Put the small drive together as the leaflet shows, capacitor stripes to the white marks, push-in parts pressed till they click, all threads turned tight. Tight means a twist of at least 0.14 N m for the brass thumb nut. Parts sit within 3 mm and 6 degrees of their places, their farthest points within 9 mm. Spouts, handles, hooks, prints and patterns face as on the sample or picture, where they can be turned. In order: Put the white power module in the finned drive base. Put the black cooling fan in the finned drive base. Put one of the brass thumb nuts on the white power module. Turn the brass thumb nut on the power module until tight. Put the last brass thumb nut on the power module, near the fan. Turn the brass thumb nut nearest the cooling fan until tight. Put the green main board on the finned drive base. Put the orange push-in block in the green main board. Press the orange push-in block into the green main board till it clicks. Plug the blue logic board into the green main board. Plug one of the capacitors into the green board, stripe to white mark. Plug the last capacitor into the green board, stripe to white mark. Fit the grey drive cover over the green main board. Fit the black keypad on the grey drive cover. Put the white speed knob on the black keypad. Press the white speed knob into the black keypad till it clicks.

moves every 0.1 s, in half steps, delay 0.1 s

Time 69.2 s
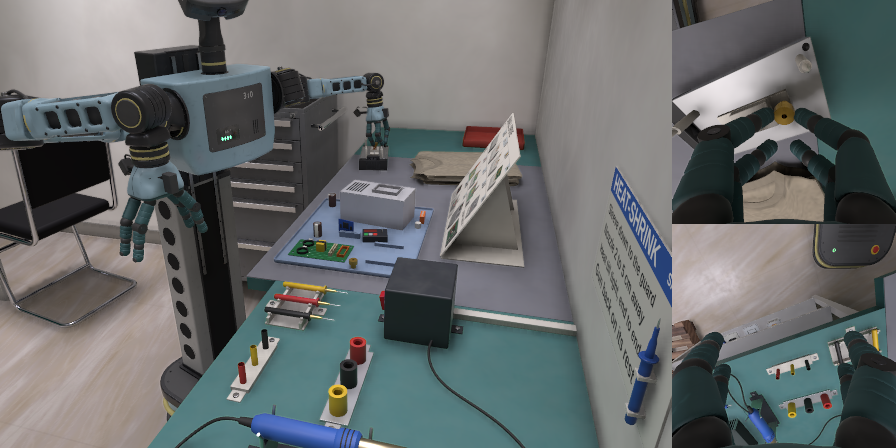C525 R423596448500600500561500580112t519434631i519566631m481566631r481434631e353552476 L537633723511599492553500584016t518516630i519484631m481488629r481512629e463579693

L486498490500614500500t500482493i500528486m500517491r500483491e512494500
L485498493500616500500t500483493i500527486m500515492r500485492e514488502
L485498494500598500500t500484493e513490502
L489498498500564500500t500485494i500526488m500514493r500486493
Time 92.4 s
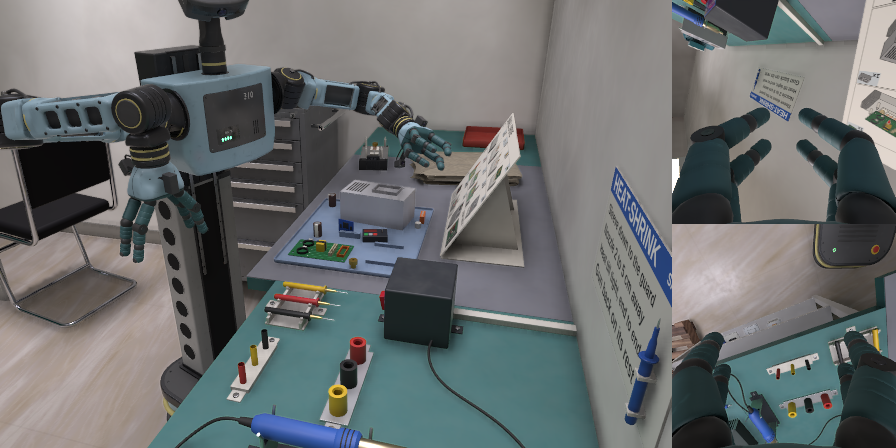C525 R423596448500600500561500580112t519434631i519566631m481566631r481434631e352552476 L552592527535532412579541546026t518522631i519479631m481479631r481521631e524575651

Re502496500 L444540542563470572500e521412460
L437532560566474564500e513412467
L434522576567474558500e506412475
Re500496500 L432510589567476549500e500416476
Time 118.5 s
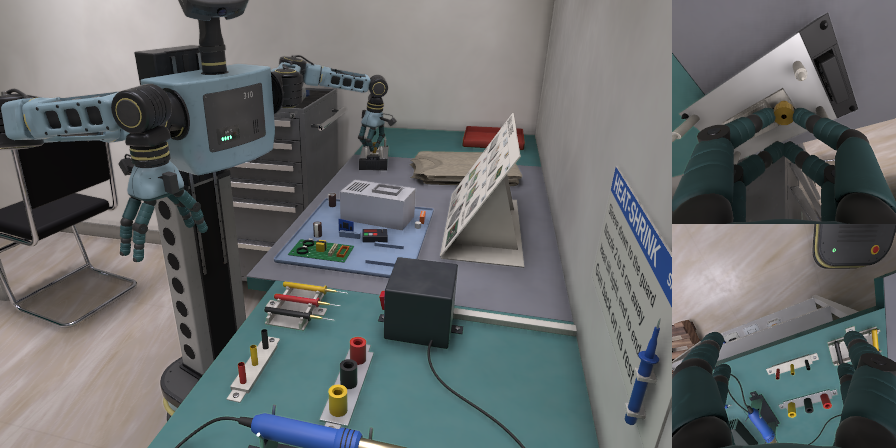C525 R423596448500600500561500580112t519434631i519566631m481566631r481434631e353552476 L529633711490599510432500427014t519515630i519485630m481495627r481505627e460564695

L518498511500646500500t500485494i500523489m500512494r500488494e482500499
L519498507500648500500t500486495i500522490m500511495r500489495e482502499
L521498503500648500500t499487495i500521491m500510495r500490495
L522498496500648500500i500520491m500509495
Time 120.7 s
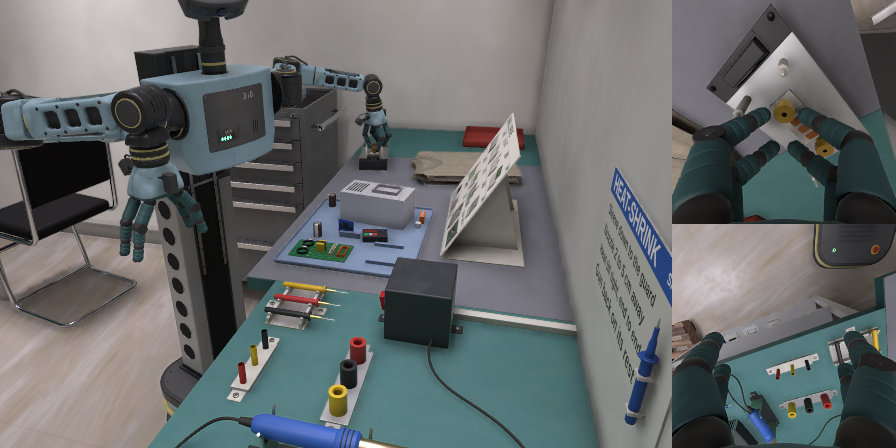C525 R423596448500600500561500580112t519434631i519566631m481566631r481434631e353552476 L535633711510599509429501571025t519521631i519479631m481487629r481513629e455564694

L479498510502356500500i500499500m500493502r500507502e516494501
L478500504502354500500e516498501
L478500500502354500500m500497501r500503501e516500501
L477498496500354500500e516502501
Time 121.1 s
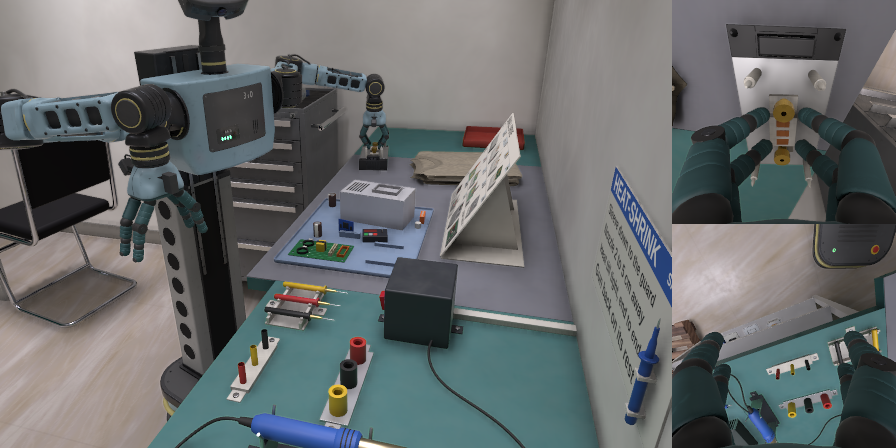C525 R423596448500600500561500580112t519434631i519566631m481566631r481434631e353552476 L532633713500599514400500500026t519521631i519479631m481480631r481520631e457563694

L478500492500354500500e516504501
L481504485500354500500r500501500e516508501
L487504484500376500500t500496500i500505500m500505500r500495500
L492504489500414500500
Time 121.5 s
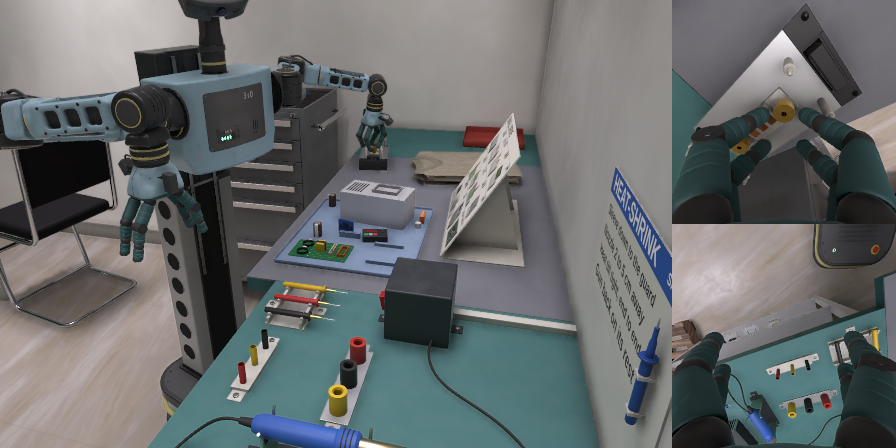C525 R423596448500600500561500580112t519434631i519566631m481566631r481434631e353552476 L528633711491599510430500429026t519521631i519479631m481479631r481521631e459563695

L495500495500454500500t500496500i500505500m500505500r500495500
L497500496500480500500i500505499m500504499r500496499
L500500502500516500500t500490496i500517493m500516493r500484493
L503500508500564500500t500483492i500527486m500526487r500474487
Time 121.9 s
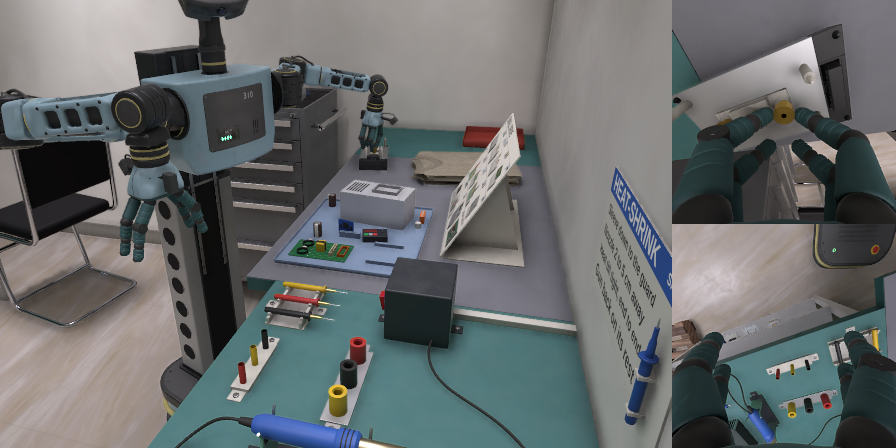C525 R423596448500600500561500580112t519434631i519566631m481566631r481434631e353552476 L528633710488599507452500412016t519516631i519484631m481488630r481512630e460564695

L508500513500608500500t500483492i500528485m500524487r500476487
L513498514500636500500t500484493i500526487m500515492r500485492e490494500
L516498511500644500500t500485494i500524488m500513493r500487493e484498499
L520498509500648500500t500486495i500523489m500512494r500488494e488502500
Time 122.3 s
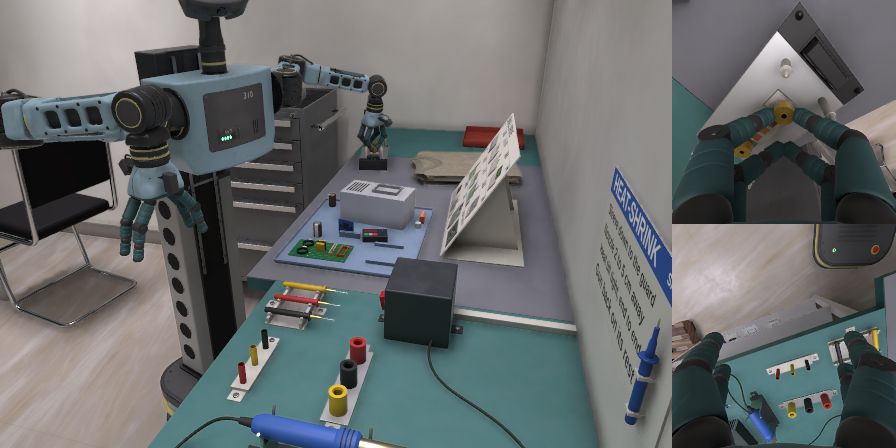C525 R423596448500600500561500580112t519434631i519566631m481566631r481434631e353552476 L530633712494599513409500458014t519515630i519485630m481495627r481505627e459563695

L521498504500648500500t499487495i500522490r500489494e484502499
L522498500500648500500m500511495r500489495e484502499
L519498495500648500500t499487495i500520491m500510495r500490495e484506499
L519498491500646500500t500488496m500509496r500491496
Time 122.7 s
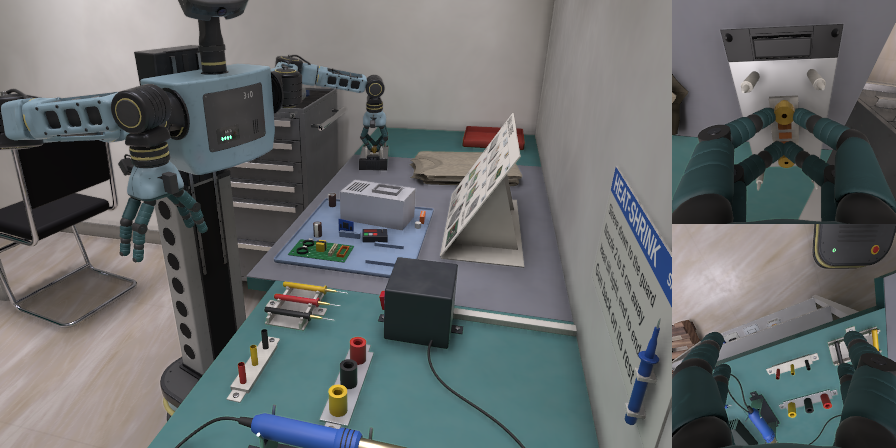C525 R423596448500600500561500580112t519434631i519566631m481566631r481434631e353552476 L533633712504599513404500527014t519515630i519485630m481494627r481506627e457563695

L516498487500648500500i500519492
L511498482500648500500t500489496i500518492m500508496r500492496
L507498483500624498500i500517493m500507497r500493497
L502498487500580498500t500491496i500516493m500506497r500494497
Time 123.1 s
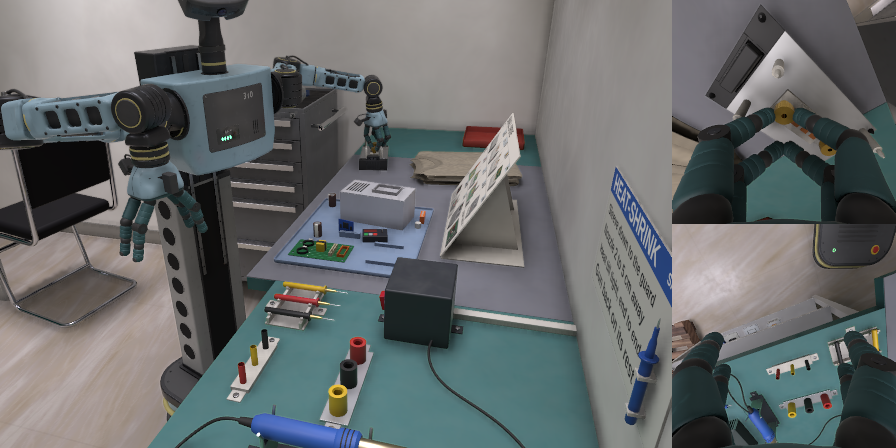C525 R423596448500600500561500580112t519434631i519566631m481566631r481434631e353552476 L536633710512599507452500588014t519515630i519485631m481494627r481506627e455564694

L501498494500540500500t500491497i500515494m500505498r500495498
Li500514495
hold
Lt500491497m500505498r500495498
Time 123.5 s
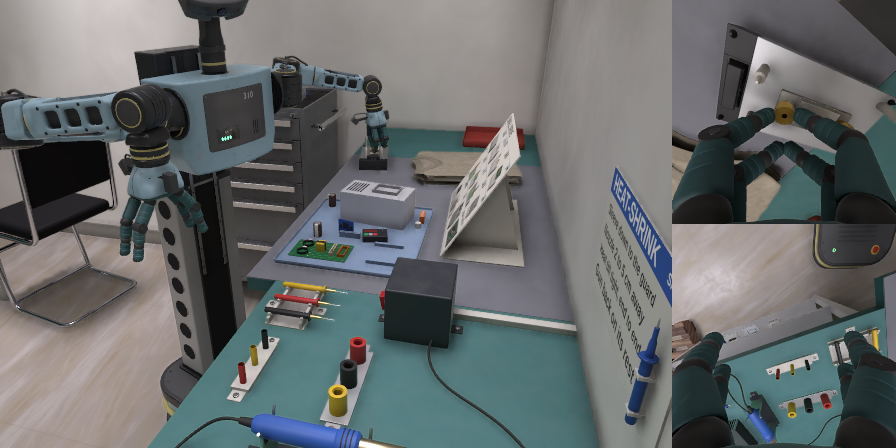C525 R423596448500600500561500580112t519434631i519566631m481566631r481434631e353552476 L536633709513599503476500597015t519516630i519485631m481494628r481506628e455564694

Lt500494498i500511496m500503498r500497498
L498496500t500498500i500504499m500501500r500499500
L498494500500492500500t500501500i500499500m500499500r500501500
L497494507500456500500t500503500i500497500m500497500r500503500e498502500
L494496511500414500500t500505499i500495499m500495500r500505500
L491498516500378500500
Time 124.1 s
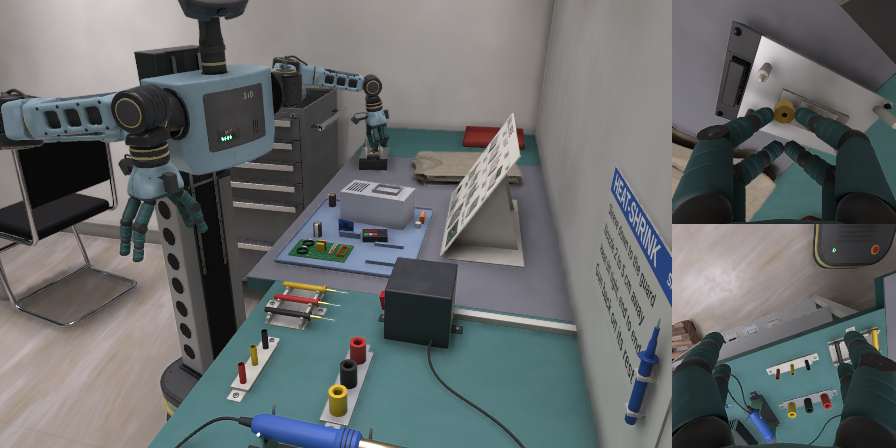C525 R423596448500600500561500580112t519434631i519566631m481566631r481434631e353552476 L536633710512599506459500591021t519519631i519481631m481491628r481509628e455564694

L487498517500362500500t500501500m500493501r500506501e508494501
L484498515500356500500t500500501m500492502r500508502e508498501
L480498512500356500500i500499500m500492502r500508502
L479498506502354500500t500501501i500499501m500494502r500507502
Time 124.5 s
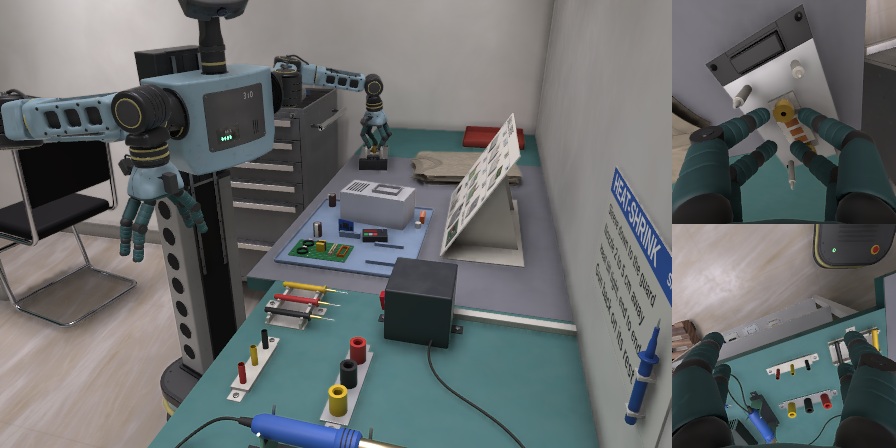C525 R423596448500600500561500580112t519434631i519566631m481566631r481434631e353552476 L534632712505599512408500538026t519521631i519479630m481483630r481517630e456563694

L478500502502354500500t500501500m500496501
L477500498502354500500m500497501
L479500494500356500500e510502500
L480502489500356500500e514510502
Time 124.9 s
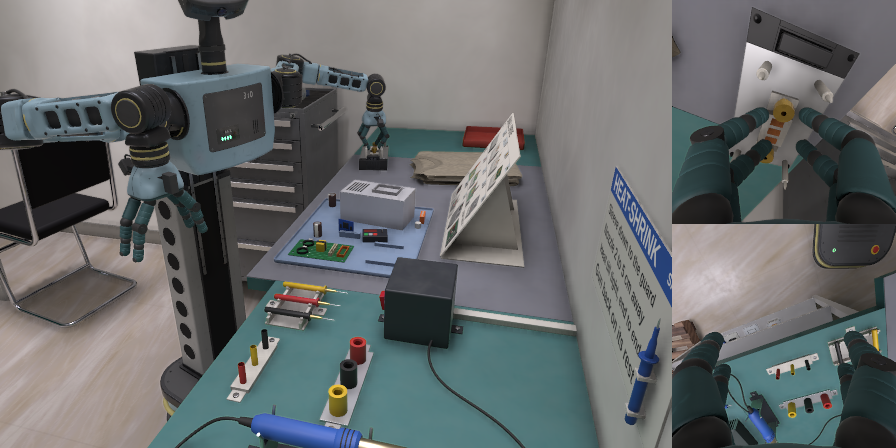C525 R423596448500600500561500580112t519434631i519566631m481566631r481434631e353552476 L530632712495599513408500461028t519522631i519478631m481479631r481521631e459562695

L485504484500362500500t500495500i500505500m500504500r500496500e510512500
L490504488500394500500
L494502491500434500500t500495500i500505500m500505500r500496500
L497500494500468500500t500499500i500501500m500501500r500499500
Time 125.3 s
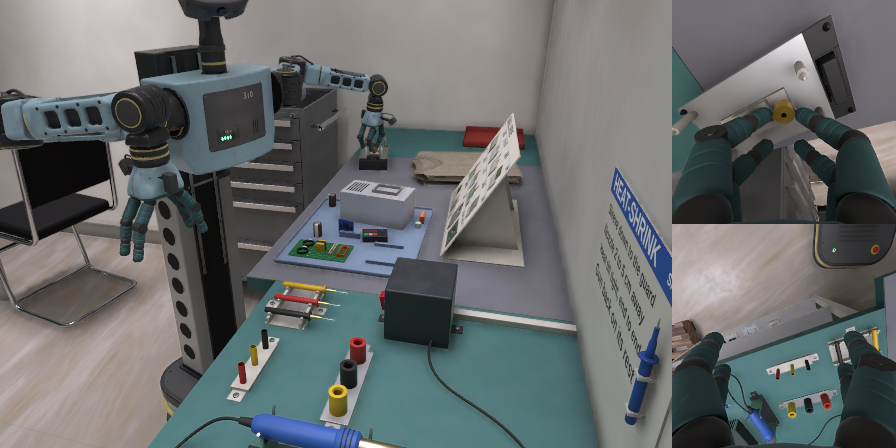C525 R423596448500600500561500580112t519434631i519566631m481566631r481434631e353552476 L528633710488599507449500414019t519517631i519482631m481482631r481517631e460564695

L500500498500494500500t500493498i500511496m500510497r500490497
L503500506500540500500t500485493i500524489m500522490r500478490
L506500511500588500500t500480490i500531483m500528484r500472484
L511498514500624500500t500483492i500526486m500518490r500482490e490496500
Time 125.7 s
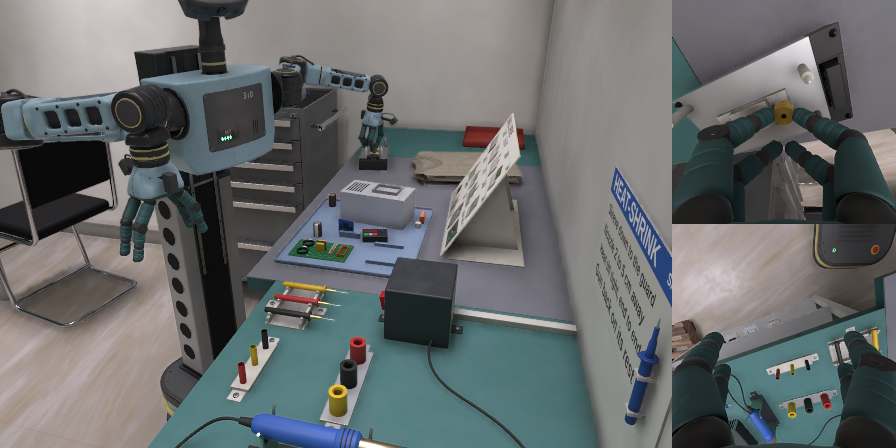C525 R423596448500600500561500580112t519434631i519566631m481566631r481434631e353552476 L528633710489599508444500417014t519515630i519484630m481494627r481506627e460564695

L515498514500642500500t500484494i500525489m500513494r500487494e484496499
L518498511500646500500t500485494i500523489m500512495r500489495e482502499
L519498507500648500500t500486494i500522490m500511495
L521498503500648500500t499487495i500520491m500509496r500491496
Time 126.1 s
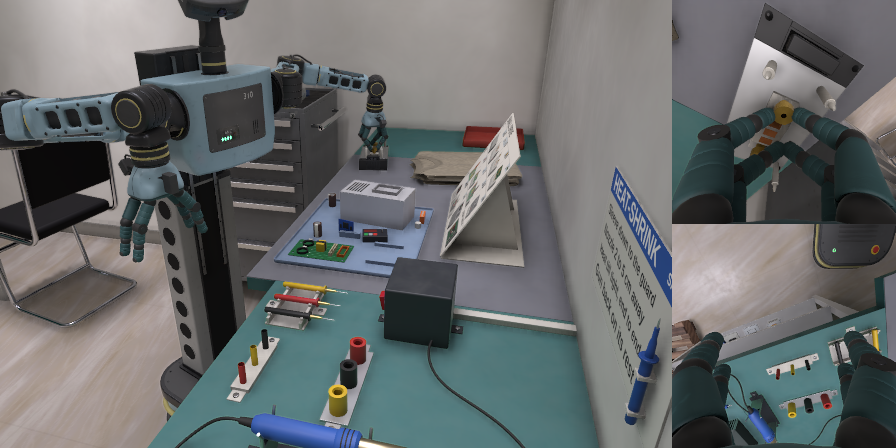C525 R423596448500600500561500580112t519434631i519566631m481566631r481434631e353552476 L531633712498599514401500487014t519515630i519485631m481495627r481506627e458563695

L522498498500648498500t499489496i500518493m500507497r500493497
L521498492500648498500t500490496i500517493m500505497r500494497e484504499
L518498489500648498500t500490497i500515494m500504498r500495498e490512500
L516500485500646500500t500491497m500503498r500496498
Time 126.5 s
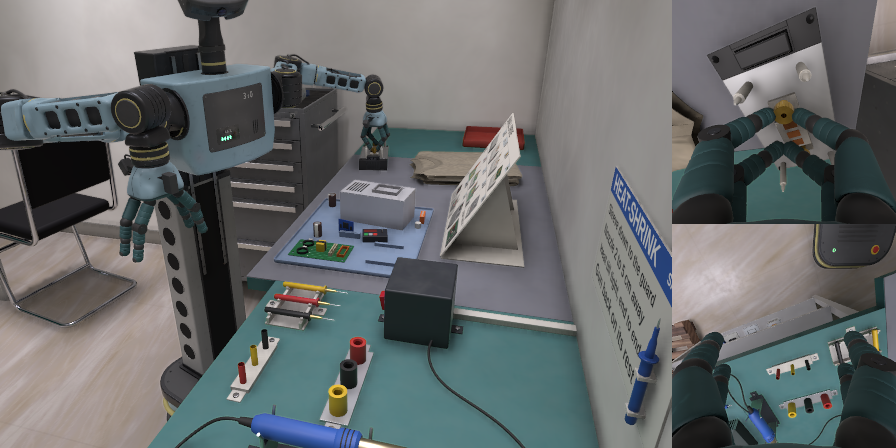C525 R423596448500600500561500580112t519434631i519566631m481566631r481434631e353552476 L535633712509599510422500562014t519515630i519484631m481494627r481506627e456563694

L509500482500640500500i500513495m500503499r500497499
L506500485500602500500t500492497m500502499r500498499
L503498491500560500500i500512496
Li500511496m500502499r500499499
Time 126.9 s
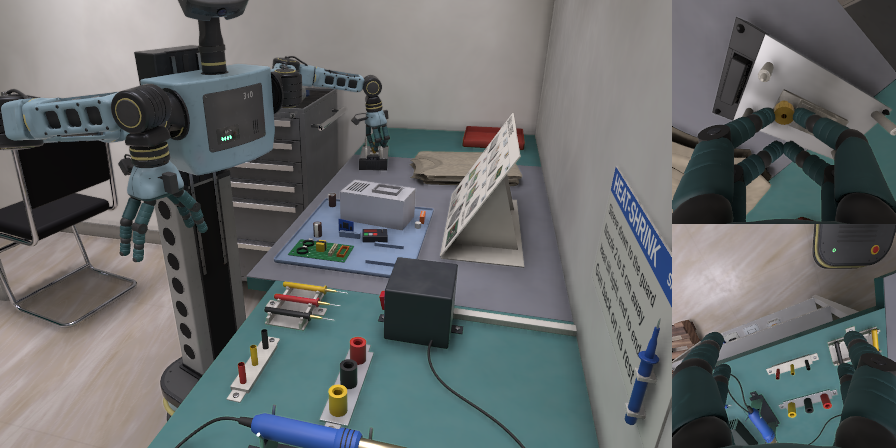C525 R423596448500600500561500580112t519434631i519566631m481566631r481434631e353552476 L536633709513599504470500595015t519515631i519484631m481493628r481506627e455564694

L500498498
Lt500493498r500499500
hold
Lt500496499i500506498m500501500r500499500
L498496500t500499500i500499500m500499500r500500499
L498494502500476500500t500502500i500498500m500498500r500502500
